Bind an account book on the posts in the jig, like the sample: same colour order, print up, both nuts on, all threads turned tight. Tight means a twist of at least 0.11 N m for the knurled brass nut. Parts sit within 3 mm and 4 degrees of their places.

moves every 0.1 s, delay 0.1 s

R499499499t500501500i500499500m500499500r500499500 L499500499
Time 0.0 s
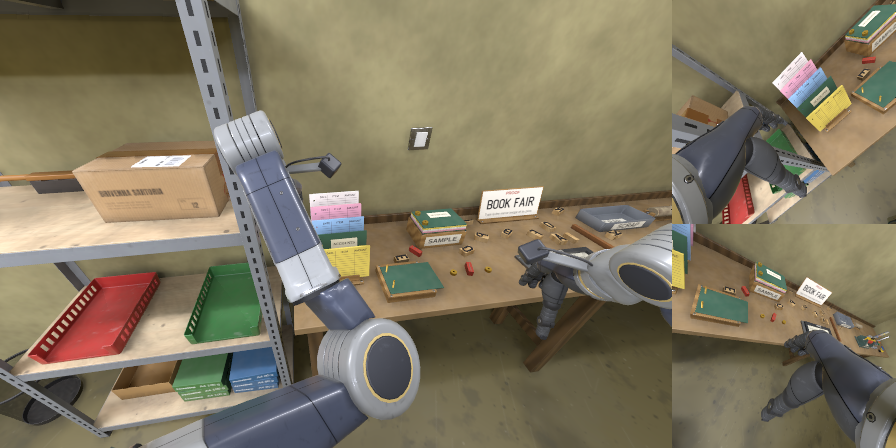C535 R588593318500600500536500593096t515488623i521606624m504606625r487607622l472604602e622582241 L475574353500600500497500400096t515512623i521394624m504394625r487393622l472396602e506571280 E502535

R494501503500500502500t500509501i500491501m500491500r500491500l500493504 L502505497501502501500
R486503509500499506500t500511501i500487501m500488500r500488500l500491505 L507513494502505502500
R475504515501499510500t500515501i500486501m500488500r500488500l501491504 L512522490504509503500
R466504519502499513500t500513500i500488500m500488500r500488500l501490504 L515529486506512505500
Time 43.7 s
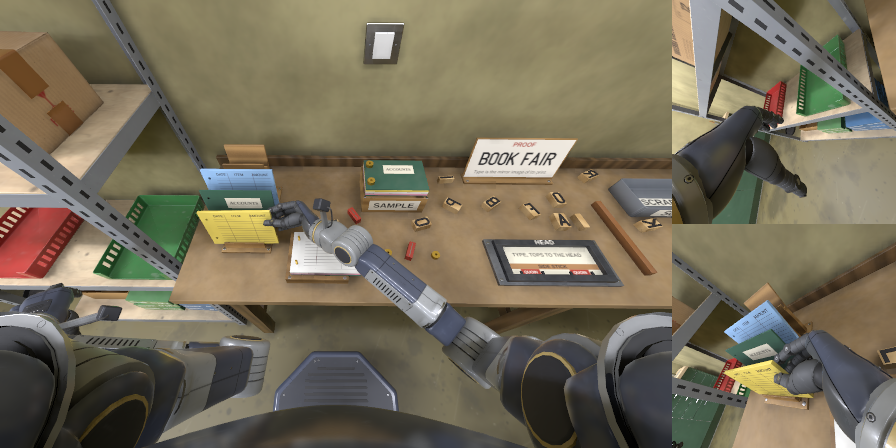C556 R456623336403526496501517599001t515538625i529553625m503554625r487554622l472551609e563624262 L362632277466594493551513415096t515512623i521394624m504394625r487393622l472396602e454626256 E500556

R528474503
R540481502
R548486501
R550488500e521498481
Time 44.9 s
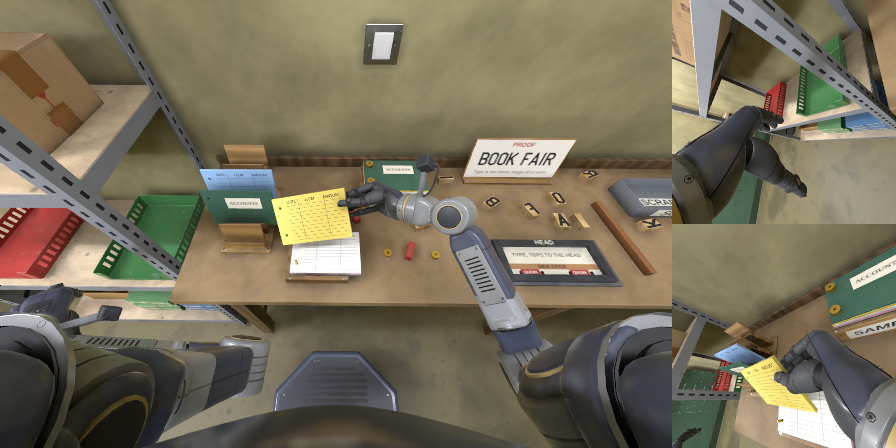C556 R502609337403525492503539592000t516540625i517557626m503553625r488549621l472551609e584619253 L362632277466594493551513415096t515512623i521394624m504394625r487393622l472396602e454626256 E500556

R504506496482501500500e509492512
R505505495483501500500e509492512
R505505495483501500500
R505506495483501500500
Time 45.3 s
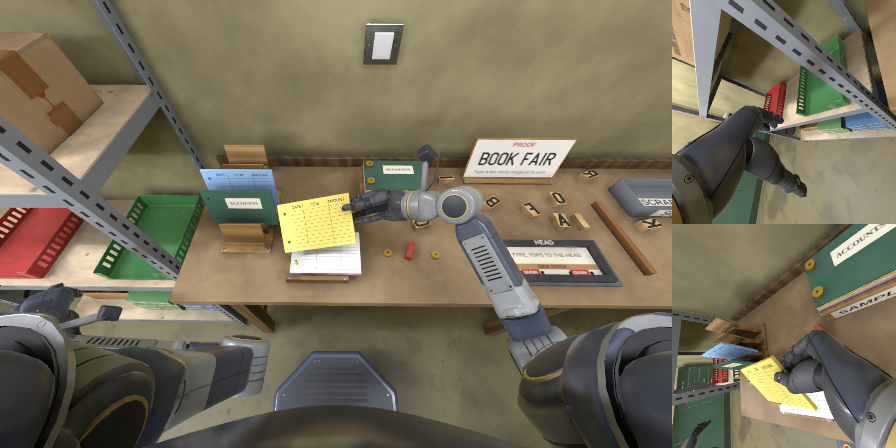C556 R504611335403522487504562578000t516540625i518557626m505554625r488549621l472551609e588616257 L362632277466594493551513415096t515512623i521394624m504394625r487393622l472396602e454626256 E500556

R505506495483501500500
R505506496482500500500t500534482i502478490m500492497
R505505496482500500500
R505505495483501500500
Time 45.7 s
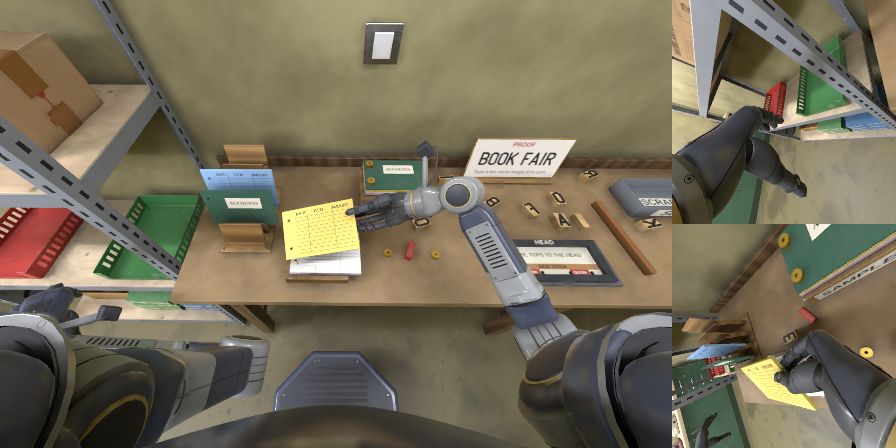C556 R506614334403519484505579562000t516540625i518557626m505554625r488549621l472551609e590613262 L362631277466594493551513415096t515512623i521394624m504394625r487393622l472396602e454626256 E500556

R505506495483501500500
R504506495483501500500t499534482r501496498e505492510
R505505495483501500500
R505506495483501500500
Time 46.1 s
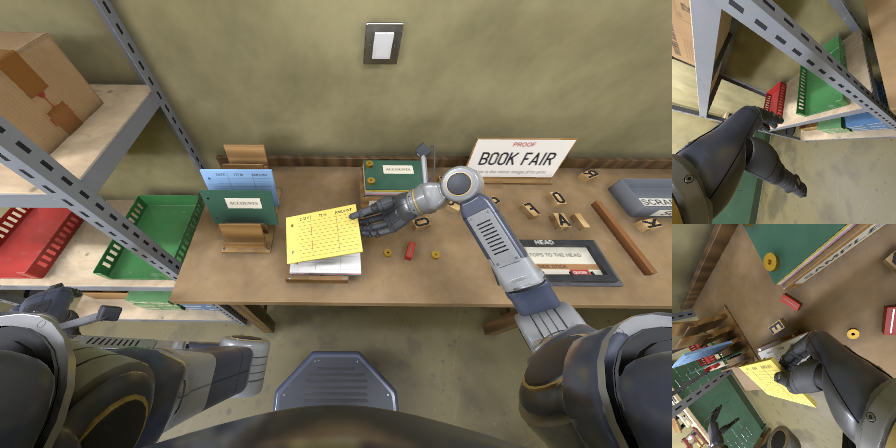C556 R509616332403514480507593535001t516540625i520556626m505554625r487551622l472551609e592610266 L362631277466594493551513415096t515512623i521394624m504394625r487393622l472396602e454626256 E500556

R504508496484500500500
R504511496486500501500
R503513496490500501500
R501512497496500500500
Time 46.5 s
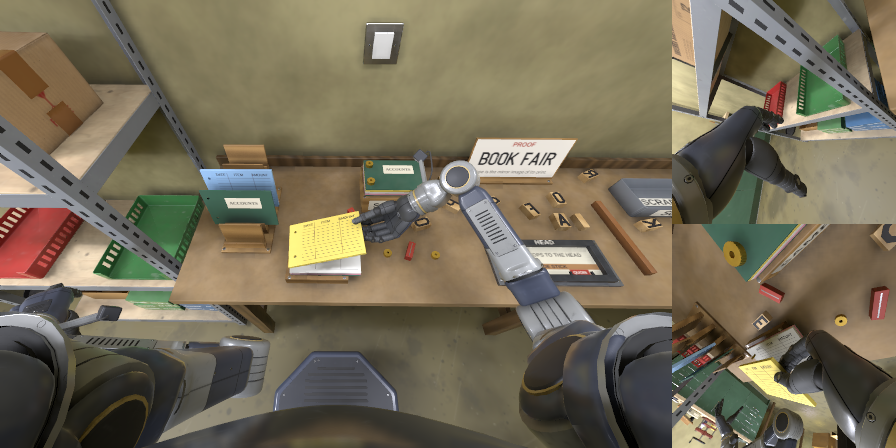C556 R511620330403509478507599511001t515540625i520556626m505554625r488551622l472551609e592608269 L362631277466594493551513415096t515512623i521394624m504394625r487393622l472396602e454626256 E500556

R500509499
R500506500
R500504499
R500502499t498534482i500479491m500493497r501495497
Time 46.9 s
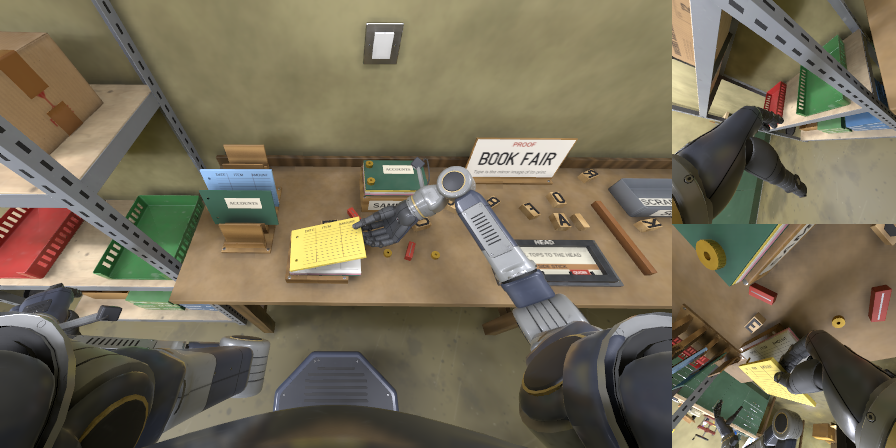C556 R511625330403508478507599508001t515540625i520556626m505554625r488551622l472551609e591609269 L362631277466594493551513415096t515512623i521394624m504394625r487393622l472396602e454626256 E500556

R500501499
hold
hold
hold
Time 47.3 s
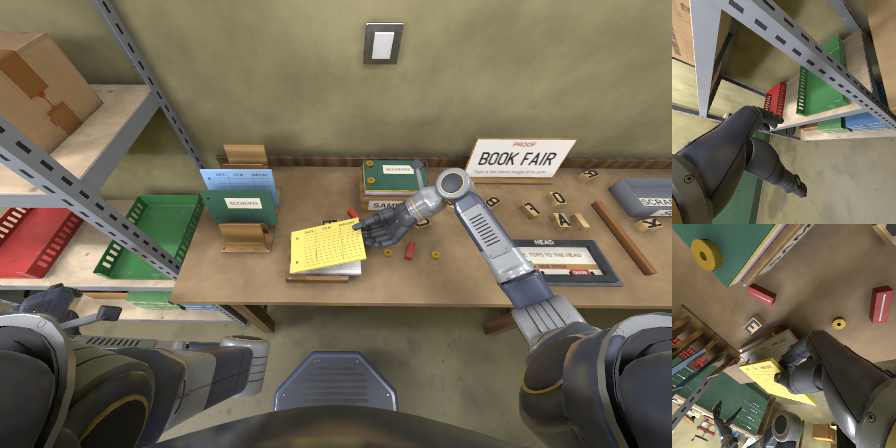C556 R511626330403509478507599508001t515539625i520556626m505554625r488551621l472551609e591610268 L362631277466594493551513415096t515512623i521394624m504394625r487393622l472396602e454626256 E500556

R501501498502502501500
R501502498504504502500
R500502498505505502500
R500502498505505502500e498507485
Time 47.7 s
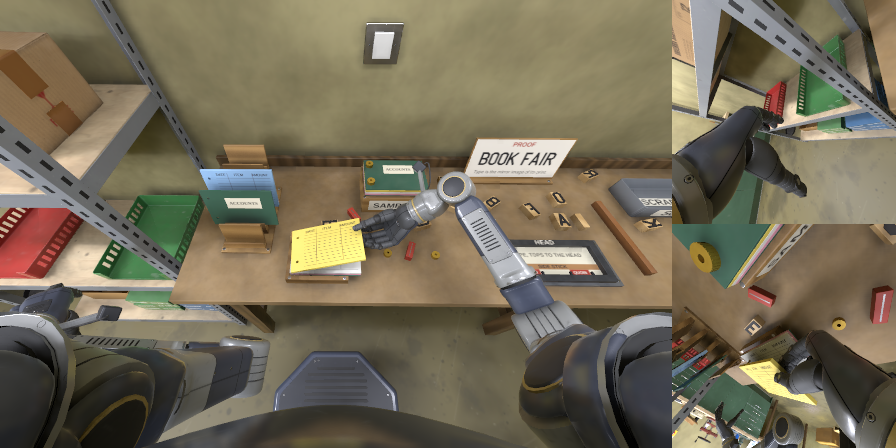C556 R511626330402508481506599511001t515539625i520556626m505554625r488551621l472551609e590611265 L362631277466594493551513415096t515512623i521394624m504394625r487393622l472396602e454626256 E500556

R500502498504504502500
R500501498503503501500
R500500498502502501500
hold
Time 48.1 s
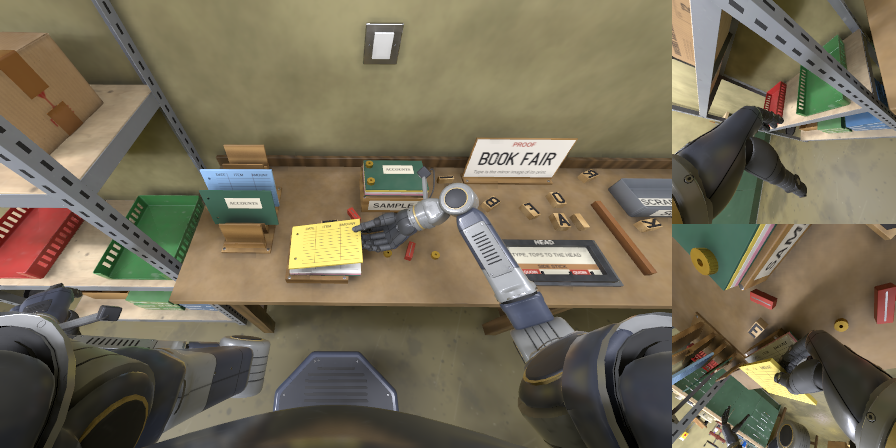C556 R511627330401507488505598517001t515539625i520556626m505554625r488551621l472551609e589614260 L362632277466594493551513415096t515512623i521394624m504394625r487393622l472396602e454626256 E500556

R500500499
hold
hold
hold
R500501499499501501500
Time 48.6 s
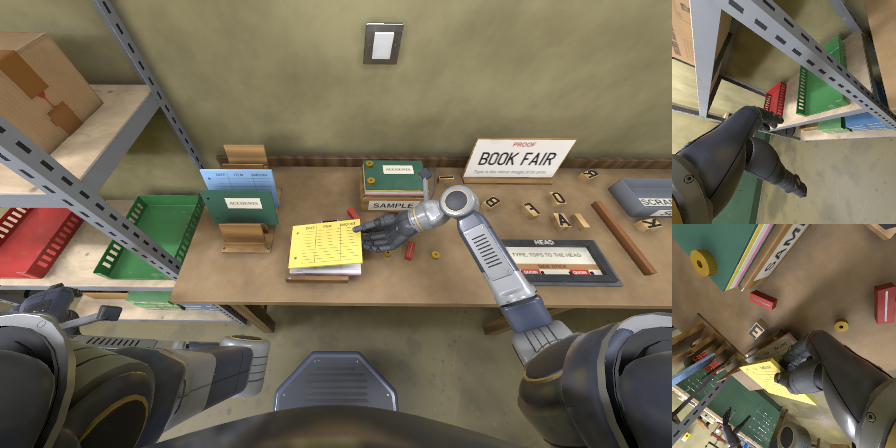C556 R511627330401507489505598517001t515539625i520556626m505554625r488551621l472551609e589615259 L362632277466594493551513415096t515512623i521394624m504394625r487393622l472396602e454626256 E500556

R500503499498501501500
R500504499498500501500
R500504499
R500503498t497535482i499480491m500494498
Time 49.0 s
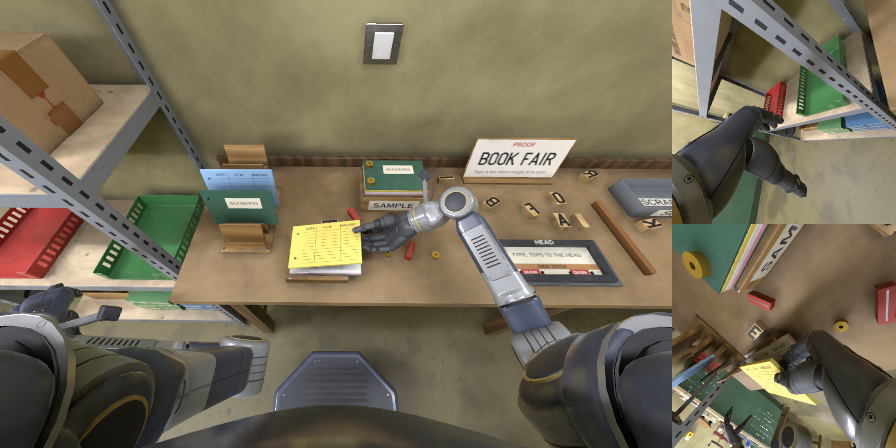C556 R511629330401505489504599515001t515539625i520556626m505554625r488551621l472551609e588615259 L362632277466594493551513415096t515512623i521394624m504394625r487393622l472396602e454626256 E500556

R500502497
R500501497i498482492
R500500497t499536482i495486494
hold
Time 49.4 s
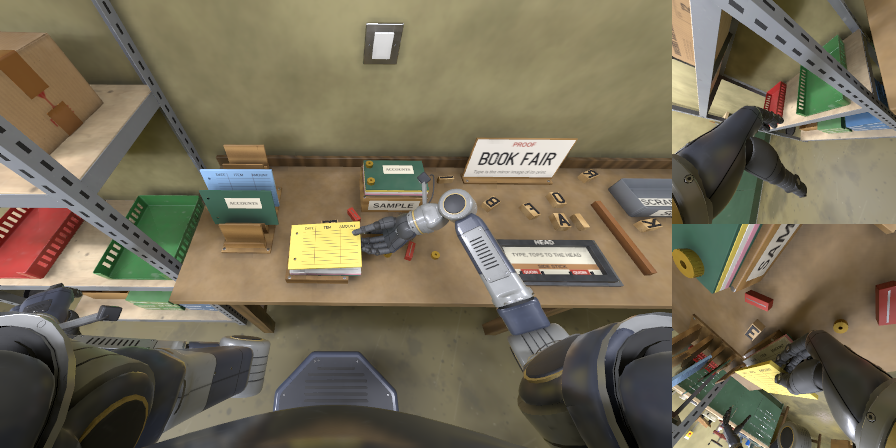C556 R511630329401505489504599515001t513538625i525554626m504554626r487553622l472551609e588616258 L362632277466594493551513415096t515512623i521394624m504394625r487393622l472396602e454626256 E500556

R500500499t501535482i498483492r501492496
R500500500
R501500501
R501500502
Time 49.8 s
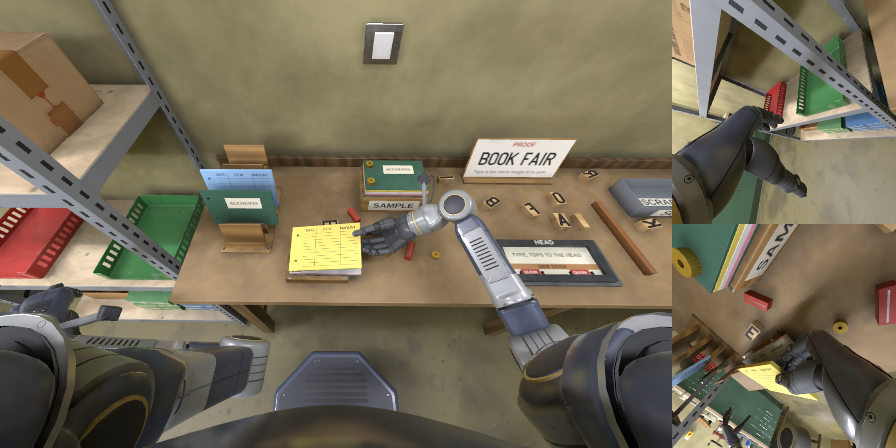C556 R511630329401505489504599515001t512538625i523555625m504555626r487553622l472551609e588616258 L362632277466594493551513415096t515512623i521394624m504394625r487393622l472396602e454626256 E500556

R500500502
R500500502t502536482i496484493
hold
R500500499
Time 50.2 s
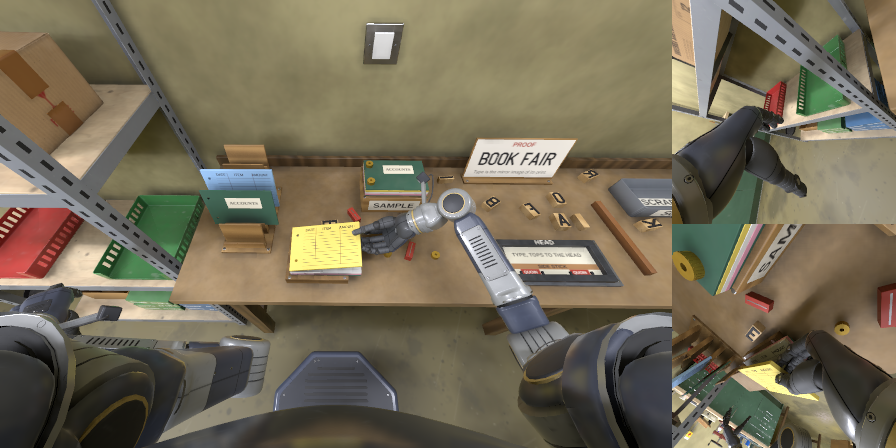C556 R511631330401505489504599515001t512538625i523555625m504555626r487553622l472551609e588616259 L362632277466594493551513415096t515512623i521394624m504394625r487393622l472396602e454626256 E500556

R500500497t503535483i499481492
R500499495
R500499495t504535483i501480491
R500500496i503478490
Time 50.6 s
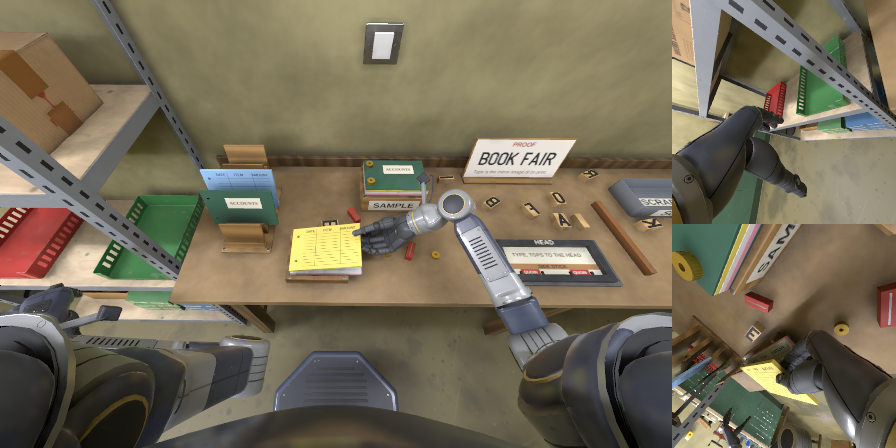C556 R511631330401505489504599515001t512539625i517556626m504555626r487552621l472551609e588616258 L362632277466594493551513415096t515512623i521394624m504394625r487393622l472396602e454626256 E500556

R500500497
R500501499i500480491r501494497
R499501501
R499501501500500499500
